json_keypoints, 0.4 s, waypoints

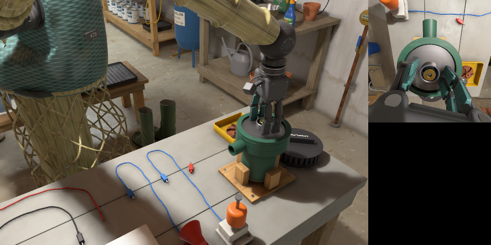R 829 -55 211, 0 0 -100, -68 73 0, 58. Camera 954 -755 688, -39 72 -57, 89 46 -3
{"arm": {"points": [829.3, -55.0, 330.7, 856.1, -83.8, 210.8, 802.9, -26.1, 210.7]}}

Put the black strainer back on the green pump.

{"arm": {"points": [831.8, -50.9, 363.7, 861.4, -79.6, 243.7, 802.3, -22.0, 243.7]}}
